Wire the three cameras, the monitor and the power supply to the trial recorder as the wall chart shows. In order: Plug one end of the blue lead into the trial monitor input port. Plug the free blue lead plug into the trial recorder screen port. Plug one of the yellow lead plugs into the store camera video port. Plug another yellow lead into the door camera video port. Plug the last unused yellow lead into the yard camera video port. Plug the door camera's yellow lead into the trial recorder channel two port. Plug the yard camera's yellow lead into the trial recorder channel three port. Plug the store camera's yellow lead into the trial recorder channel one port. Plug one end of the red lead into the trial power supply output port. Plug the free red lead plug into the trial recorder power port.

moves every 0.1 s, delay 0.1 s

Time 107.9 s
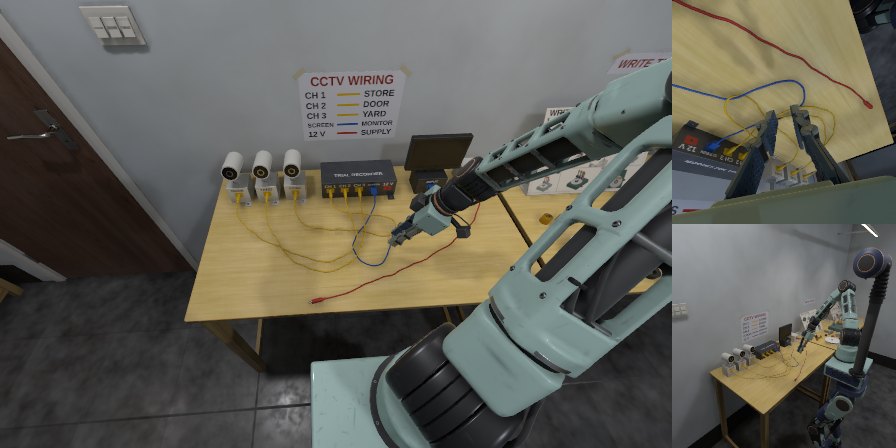C551 R540653361461591515465501406024e576518301

R451505468500483501500
R450507468500483501500
R450508468499482500500
R451509469499483500500
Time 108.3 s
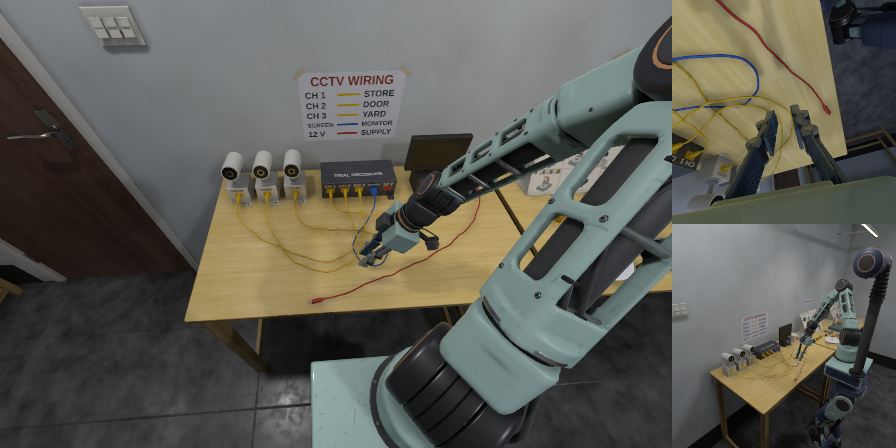C551 R517655347458591504491500400024e571516305

R452512470500484501500
R453514470500483501500
R461516475500485500500
R470517481500488500500
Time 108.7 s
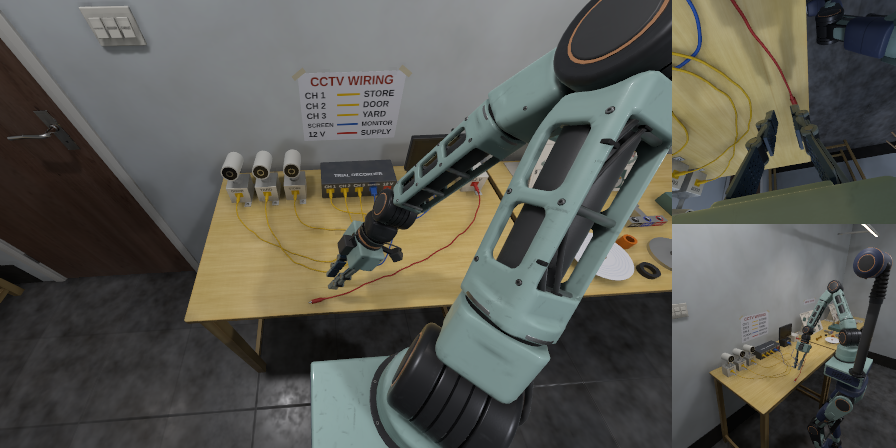C551 R497661334459591493516500401024e562519316

R481515487499492501500
R491510494500496500500
hold
R499501500
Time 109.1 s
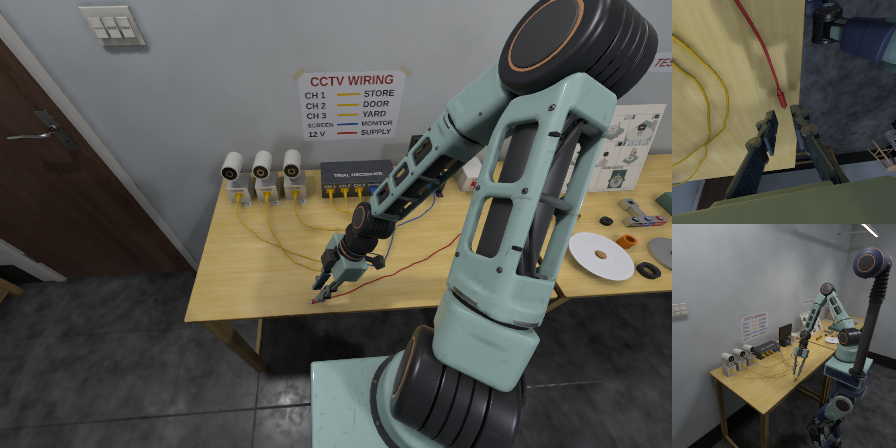C551 R489666330460591489527500404024e555524325

hold
R500500500
R500501500
R499507499
R497513499
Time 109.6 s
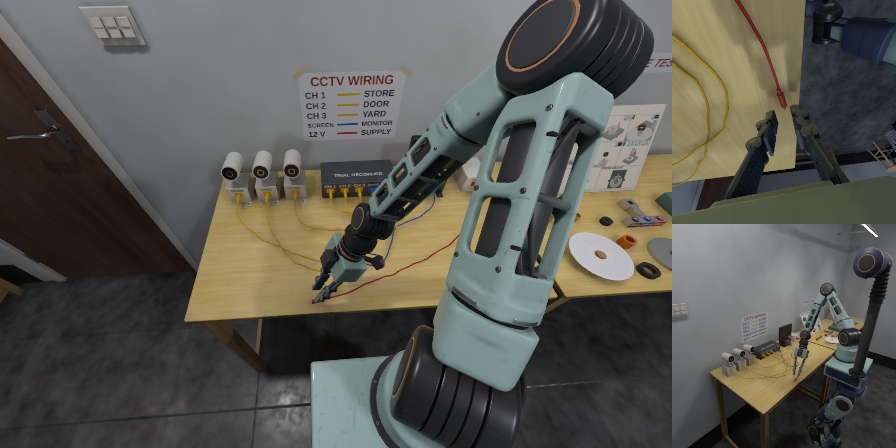C551 R489667330460591489526500404024e554524325

R497517499
R498518500
R499515500
R500511500
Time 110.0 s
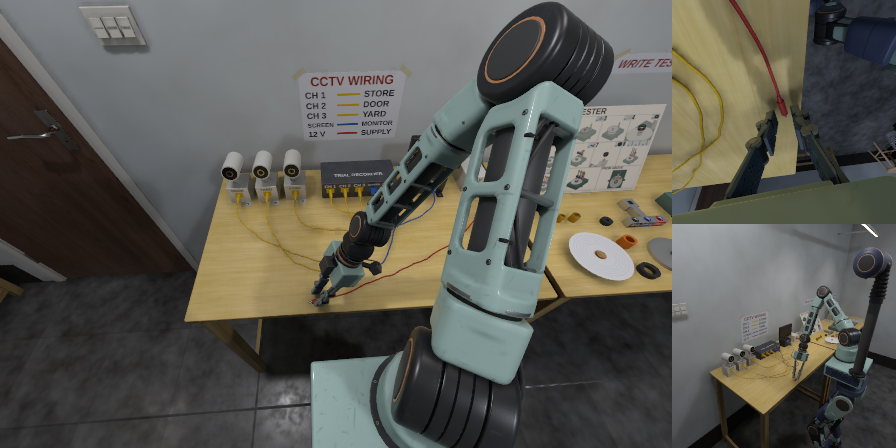C551 R488673329459591489526500404024e553530331

R500508500500500500500
R500505500
hold
hold
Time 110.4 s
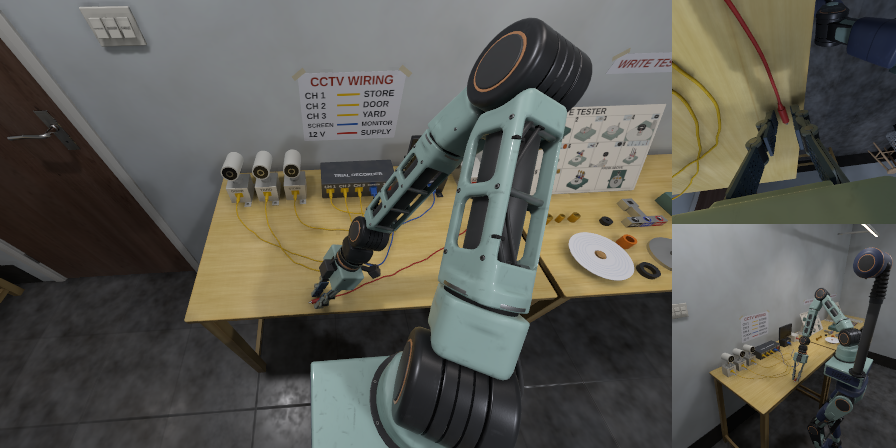C551 R488677329459591489527500404024e553533334

R500503500500500500490
R500503500500500500490
R500503500500500500490
R499502501500500500486
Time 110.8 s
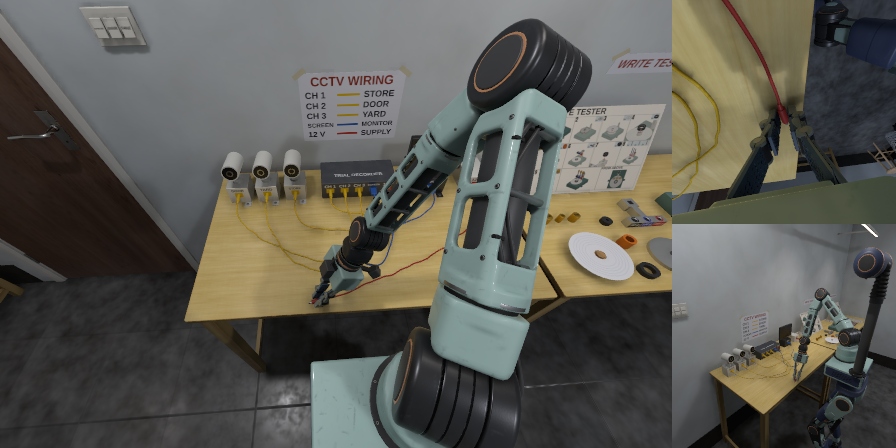C551 R488677329459591488527500404013e553534334

R499502501
hold
hold
hold
